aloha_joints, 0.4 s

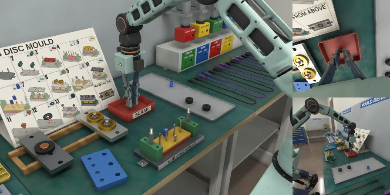R joints 5 47 -4 74 3 59 -4, 627 -78 45, -1 0 -100, -10 -99 0, 15. Torso joints 280. Base. Camera -21 633 561, 56 -69 -46, -77 -63 0
[0.091, 0.820, -0.067, 1.293, 0.059, 1.038, -0.062, 0.11, 0.280, 0.000, 0.000, 0.000]

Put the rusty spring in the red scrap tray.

[0.091, 0.823, -0.067, 1.298, 0.059, 1.030, -0.063, 0.05, 0.280, 0.000, 0.000, 0.000]
